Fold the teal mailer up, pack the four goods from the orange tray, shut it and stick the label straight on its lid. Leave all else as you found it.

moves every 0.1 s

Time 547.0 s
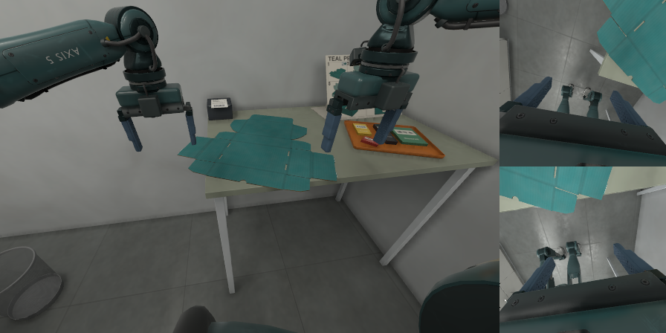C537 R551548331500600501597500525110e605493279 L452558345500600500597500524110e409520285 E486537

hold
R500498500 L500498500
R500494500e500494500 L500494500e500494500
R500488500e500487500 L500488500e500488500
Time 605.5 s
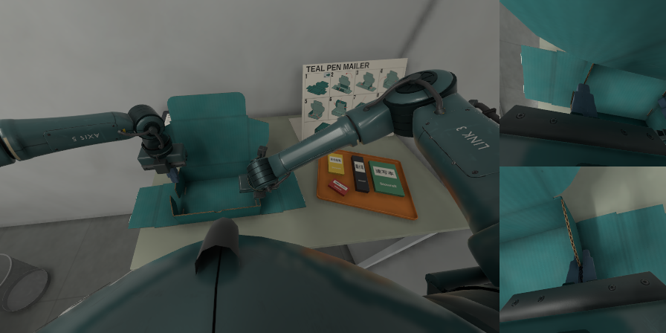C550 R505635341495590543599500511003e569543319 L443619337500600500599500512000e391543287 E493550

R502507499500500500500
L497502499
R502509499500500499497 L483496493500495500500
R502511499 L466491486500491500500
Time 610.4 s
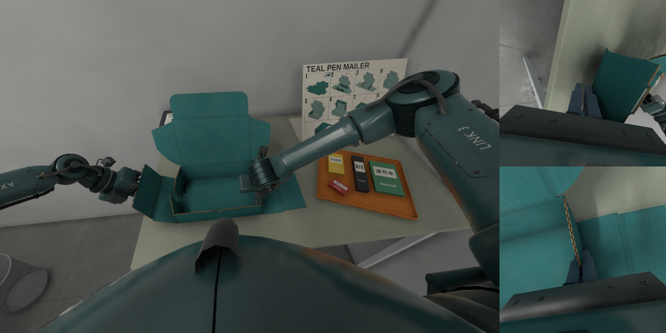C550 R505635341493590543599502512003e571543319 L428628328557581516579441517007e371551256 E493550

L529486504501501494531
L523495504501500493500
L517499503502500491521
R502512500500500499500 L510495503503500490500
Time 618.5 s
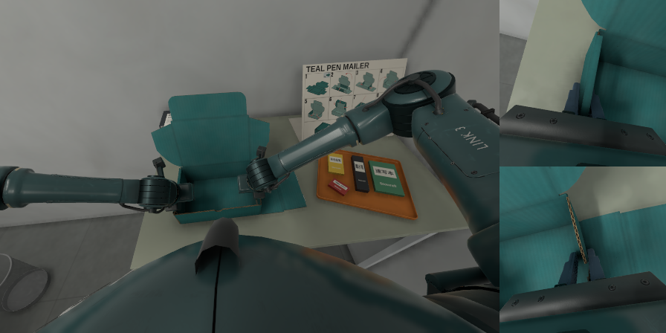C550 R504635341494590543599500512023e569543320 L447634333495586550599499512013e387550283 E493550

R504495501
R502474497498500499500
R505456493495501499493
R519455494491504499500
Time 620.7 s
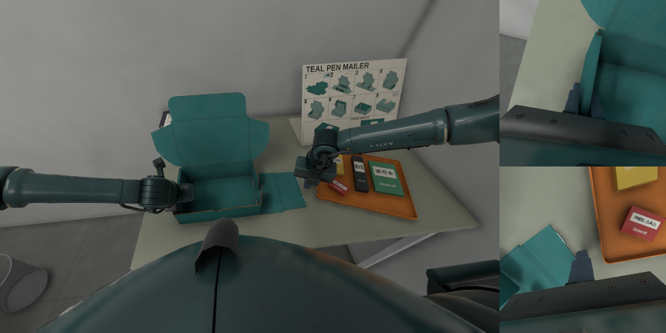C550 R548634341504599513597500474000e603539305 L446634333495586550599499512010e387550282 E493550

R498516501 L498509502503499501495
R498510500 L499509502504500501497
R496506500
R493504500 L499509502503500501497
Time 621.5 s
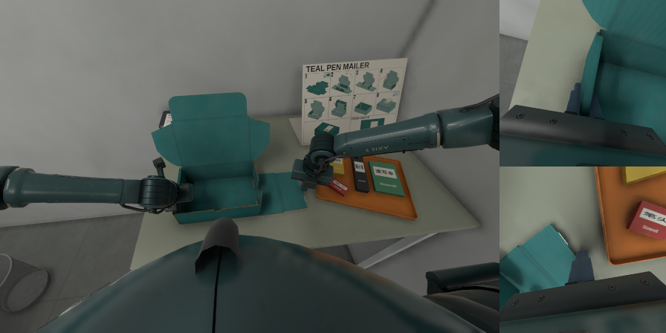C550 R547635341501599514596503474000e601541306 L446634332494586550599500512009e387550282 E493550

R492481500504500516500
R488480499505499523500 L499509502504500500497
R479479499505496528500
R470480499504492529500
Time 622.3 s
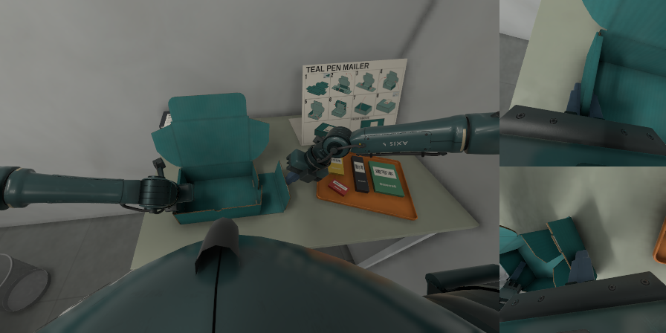C550 R530628341459591510591541494000e609541300 L446635333494586550599500512009e387550282 E493550

R498534503496488475500
R498530503497491473500
R494517503498495482500
R490505500499498496500
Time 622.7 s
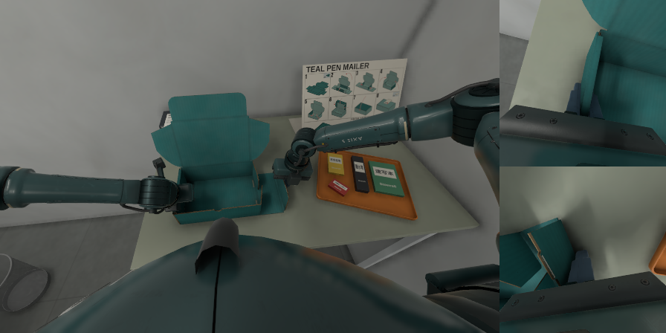C550 R528637342487599502599513504000e592542312 L446635333494586550599500512009e387550282 E493550

R490501499499500513500
R492499499499500525500
R491497499499500529500
R490495499499500527500
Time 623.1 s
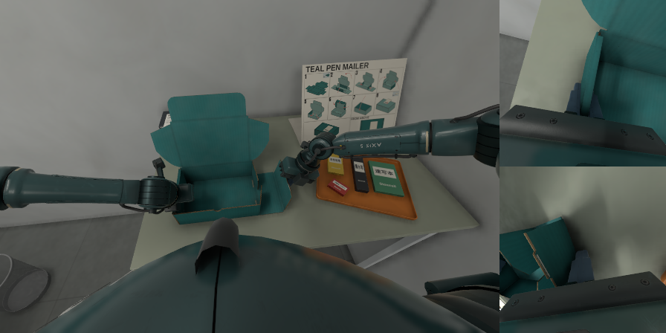C550 R527636342456590501590544503000e602548305 L445635332493586550599501512009e387550282 E493550

R489489499500500520500
R487483499500500513510
R481480498499500508509
R476480497499500506524
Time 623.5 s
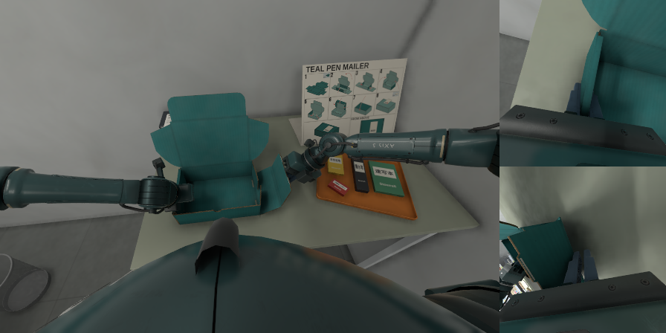C550 R523629341442581501581558503007e607551300 L446635333493586550599500512009e387550282 E493550

R476484496500500505500
R478488497500500506528e495498505
R479494498499500507500
R482498499499501509520
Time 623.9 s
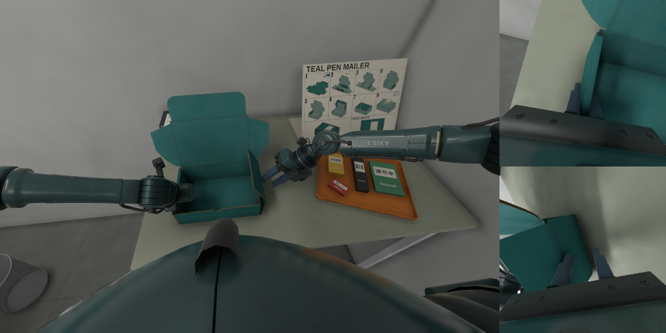C550 R514624340435576500576565503041e606550301 L446634333494586550599500512009e387550282 E493550

R489495500500501511500
R496491500500500511500
R498492501500500507500
R500498501
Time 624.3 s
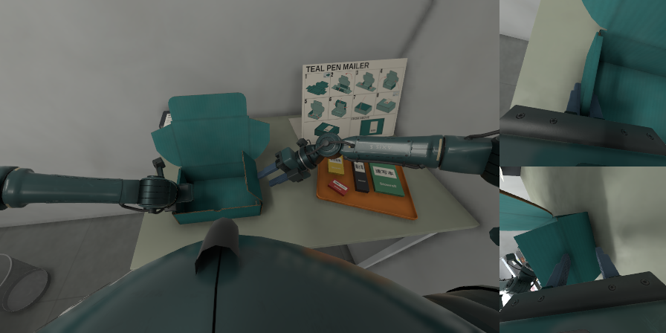C550 R512622340426567501567574503048e608555298 L446634333494586550599500512009e387550282 E493550

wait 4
R500501500
hold
hold
hold
R490497500498494500508
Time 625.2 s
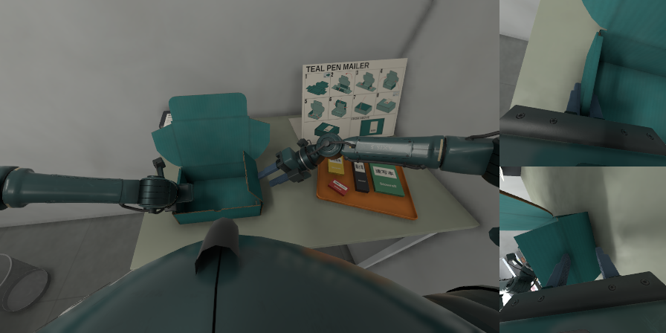C550 R513622339426567501567574503048e608555298 L446634333494586550599500511009e387550282 E493550

R480493499497490499510
R476493499499493496500
R477497499501497491500
R482502498504499483500
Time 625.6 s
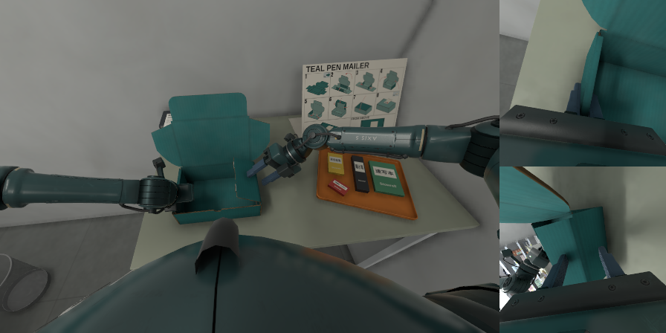C550 R504619339430571493571570508058e600553305 L446634333494586550599500511009e387550282 E493550

R489505500508501476503
R494507501512502473500e462455525
R497508502514503473500e455457522
R499510502515504473500
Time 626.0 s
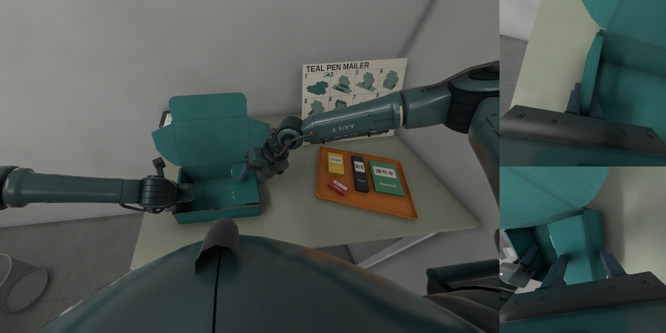C550 R500621338461592507591538515061e585535315 L446634333494586550599500511009e387550282 E493550

R499510502515505474497
R501511501513505477500
R504512501511505481500
R505516502508504486500
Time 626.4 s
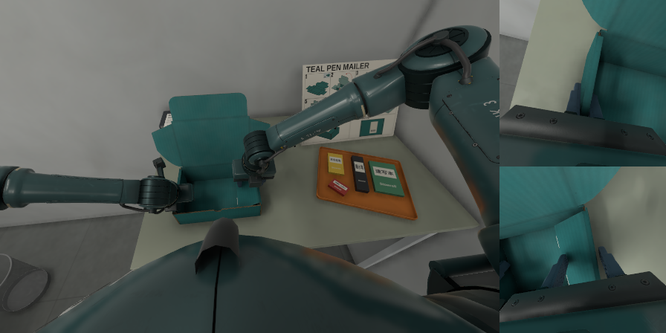C550 R501625338494596527599503512058e565530320 L446635333494586550599500511009e387550282 E493550

R505519502505503490496
R505520501503503491500e484518502
R506519500501503492496e490522502
R505513500500502495500e496516501
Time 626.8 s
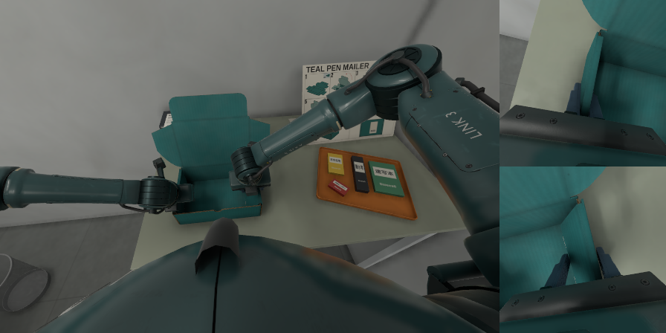C550 R503633338509594532599489507050e558536320 L446635333494586550599500511009e387550282 E493550

R505506501500500498460
R504503502500500499460
R504503503500500500490
R506504503500500499490
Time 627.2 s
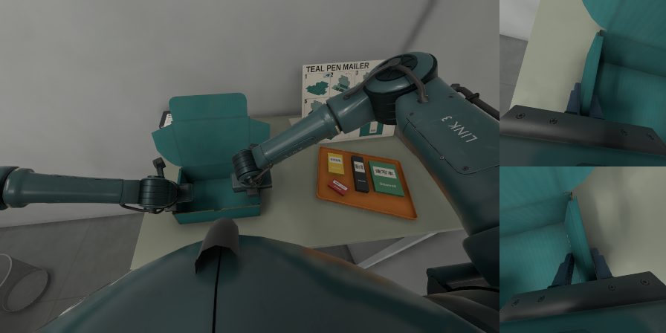C550 R504634338509594532599488507034e559538321 L446635333494586550599500511009e387550282 E493550

R507503503500501498490
R508504503499501498490
R507504502499501498490
R506504502500501498490
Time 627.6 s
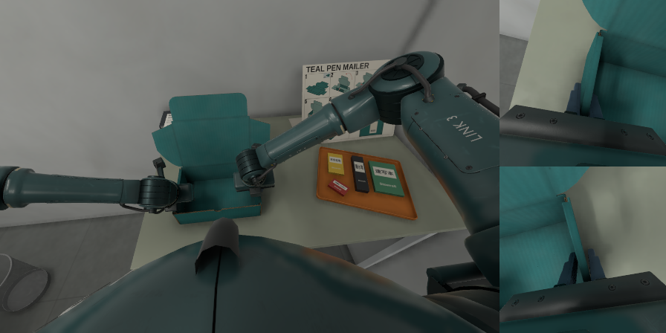C550 R506634339509594532599488507017e561537321 L446635333494586550599500511009e387550283 E493550

R502504502500500498491
R503504502500501498492
R503503502500502497492
R503503502500502495493
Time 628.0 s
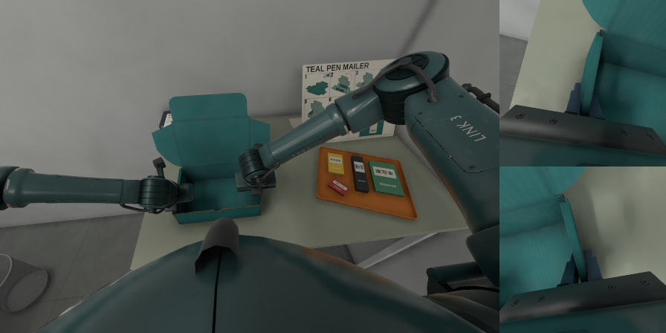C550 R506634339506595532599491508014e562537320 L446635333494586550599500511009e387550282 E493550

R503503502500502495493
hold
hold
R503504503506501499500e503510500 Le501509499
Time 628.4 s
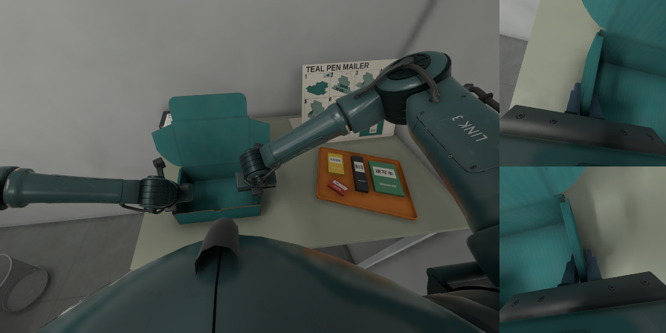C550 R506634339505595532599492509013e563537320 L446635333494586550599500511009e387550282 E493550

R501503505513499504500e513516498
R500504508518499505494e508515499
R500506508517500504495e501514499
R501510505511500501495e496512500
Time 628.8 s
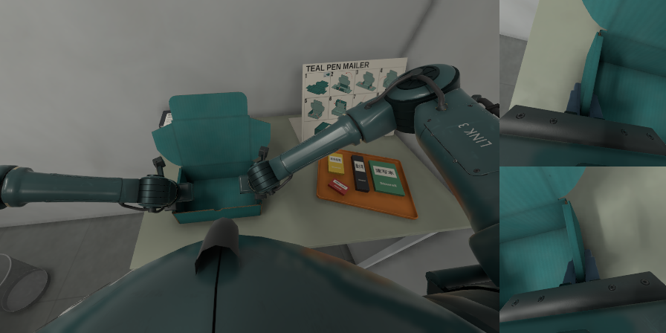C550 R505633341494587548599501511009e569542320 L446634333495586550599500511009e387550283 E493550

R501515503506500500495
R501516502
hold
hold
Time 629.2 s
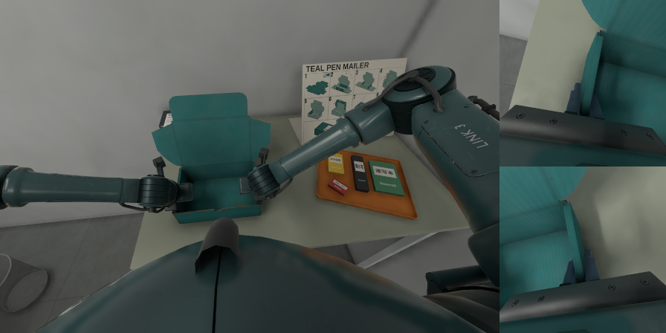C549 R505633341494586551599500511009e568542320 L446634333495586550599500511009e387550283 E493550

hold
hold
hold
R501516501502499500510
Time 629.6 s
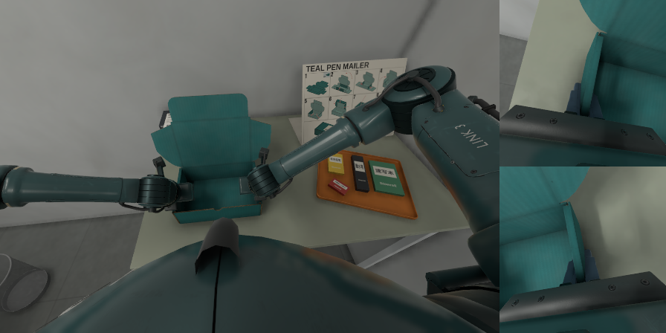C549 R505633341494586551599500511009e568542320 L446634333495586550599500511009e387550283 E493550

R501516501502499500505
R502515502503500500500
hold
hold
hold
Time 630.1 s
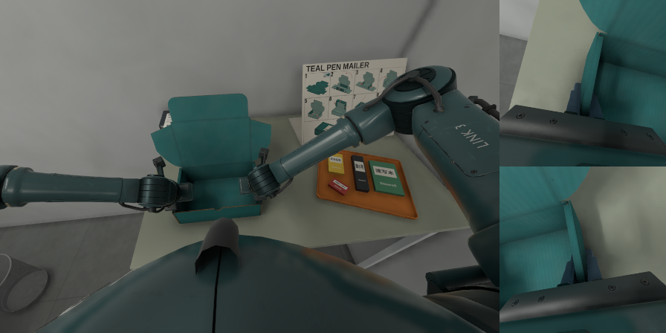C550 R505634341493586550599501511014e568542320 L446634333495586550599500511009e387550283 E493550

R503511502503500499512 L499506502503499501517
R503504501 L499498500502499500500
R504482496498501499500 L500477495497499499500
R507459490492501499540 L500454489491499498508
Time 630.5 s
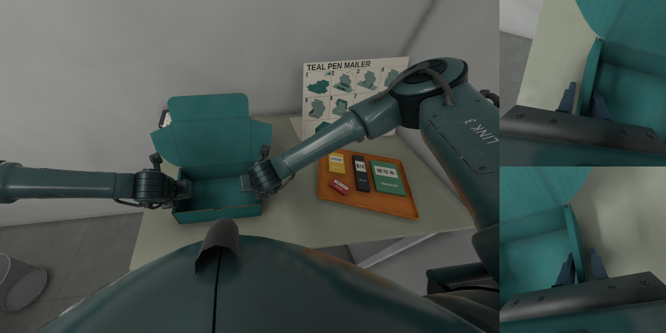C550 R506628338495589546599500510030e570539318 L446627330495589546599500512029e386547281 E493550

R518449491489502499540 L496445489488495495500
R532458495488504499540 L489451493486489492500
R546473503489505499540 L482459501486482488500
R556486508491506500540 L477464506486477486500e486482480
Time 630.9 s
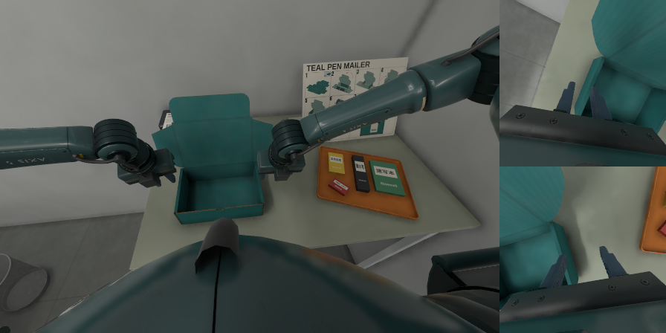C550 R522613338498595531600500505066e585525313 L440608329501596527594491532029e380535275 E493550

R561495510493506500538e554502473 L475467508487474486500e489486482
R562499509494506500500e552509469 L477468509487474486500e491490486
R562503508494505500500e546513467 L483472510488473487500e495493492
R562504509494505500500e541515466 L489475512489472488500
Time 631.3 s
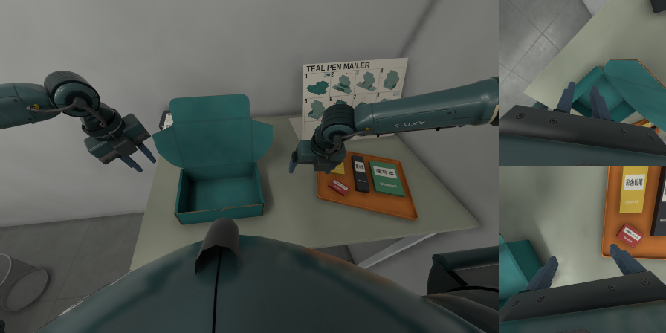C550 R549613342500598522600501497100e607527300 L431595333513598511571483568029e376531269 E493550

R561505509494505500500 L494480512490472490500
R562505509494505500500 L497482513490471491500
R561506508495505500500 L499483513490470492500
R561507508495505500500 L501483514490470492500
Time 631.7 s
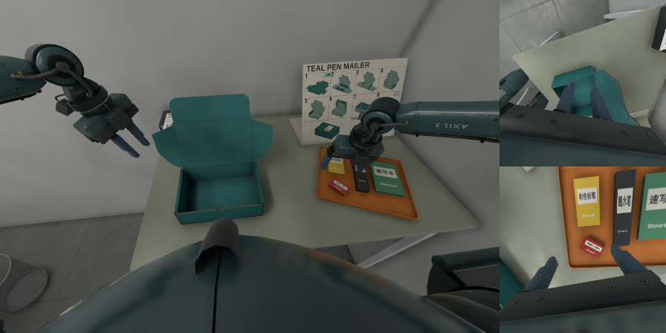C550 R575615345501599514599501489100e620532287 L430586338523597504532488594029e378529271 E493550

R561510508494505500500 L502484515491471491500
R560513509494505500500 L502486517490472492500
R559515509495505500500 L502491520487477498500
R558516508495505500500 L504495525484483503500
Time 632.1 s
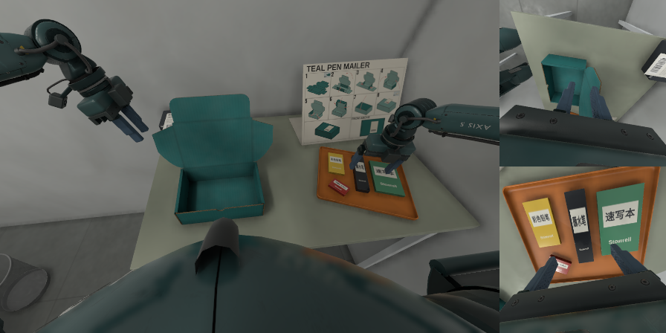C550 R602620349501600505598500481100e624535281 L431581346529596498494504600029e382528277 E493550

R551514507496504501500 L506501527482490507500
R542511506497503500500 L507506526482497510500
R531508505498502500500 L505506521486500509500
R521506503498501500500 L504504514490500506500
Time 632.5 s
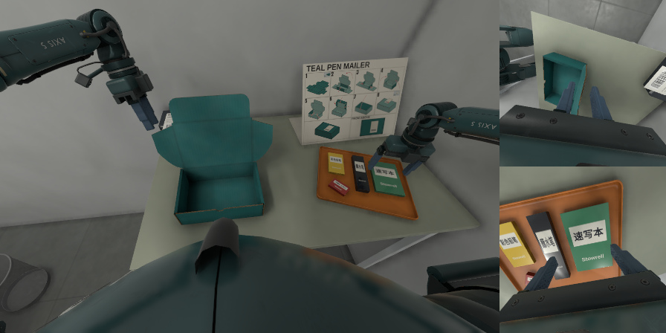C550 R618625351500600501597501477100e623538282 L434582356519595476487526596029e403527294 E493550

R511503501 L501503507495500503500
R504500501
L499501501500500501500
R500500500
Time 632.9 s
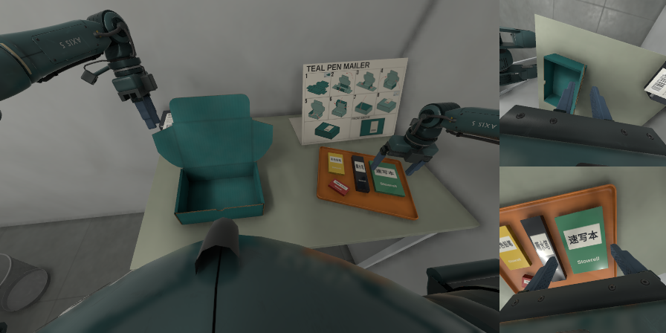C550 R620625351500600500597500477100e623539283 L434583357517595473486529595029e409529298 E493550

hold
hold
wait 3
L500499500
R500499499
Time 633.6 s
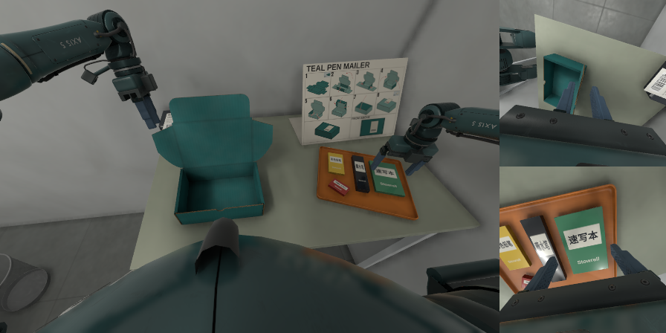C550 R620625351500600500597500477100e622539283 L434583357517595473486529595029e409529298 E493550

L500499499
hold
hold
R504509506500501500500
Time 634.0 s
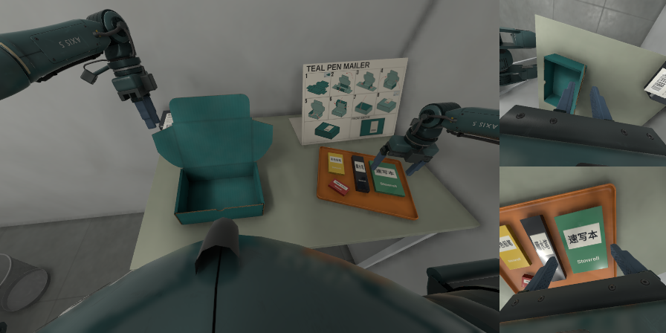C550 R620625351500600500597500477100e623538283 L434582357517595473486529595029e409528298 E493550

R508517511
R506522508
R502521503
R500515500 L500500500
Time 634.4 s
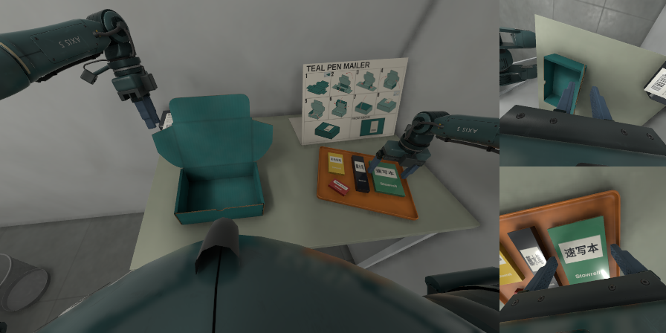C550 R622634354500600500597500476100e619542288 L434582357517595473486529595029e409528298 E493550

R500508500
R500504500
hold
hold
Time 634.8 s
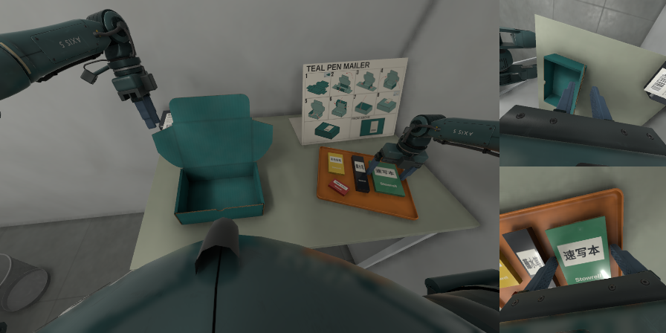C550 R622635354500600500597500476100e619544289 L434583357517595473486529595029e409528298 E493550

R500500500500500500497
hold
R500500500500500500497
hold
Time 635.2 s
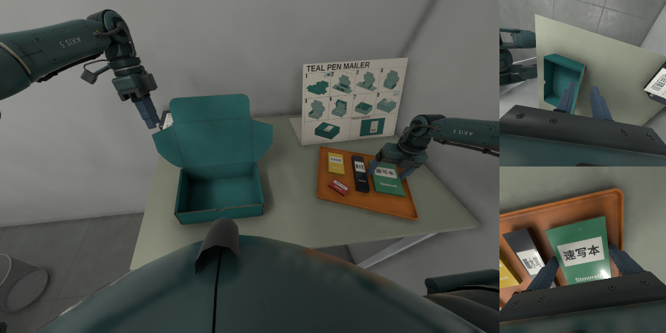C550 R622635354500600500597500476094e619544289 L434583357517595473486529595029e409528298 E493550

R500500500500500500497
hold
R500500500500500500497
hold
R500500500500500500497
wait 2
R495486499500501500500
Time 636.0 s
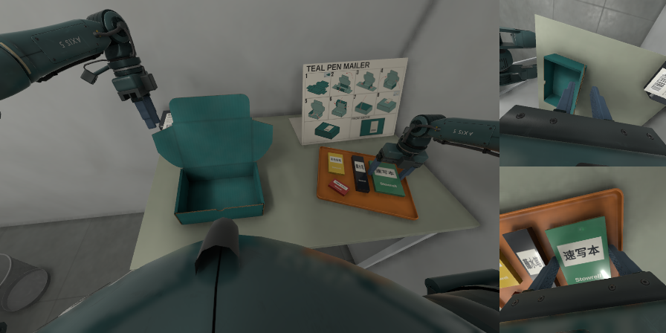C550 R622635354500600500597500476090e619544288 L434583357517595473486529595029e409528298 E493550

R487473498500504500500
R469471495500509500500
R451476492500514500500
R441478491500517500500e500486500 Le500499500
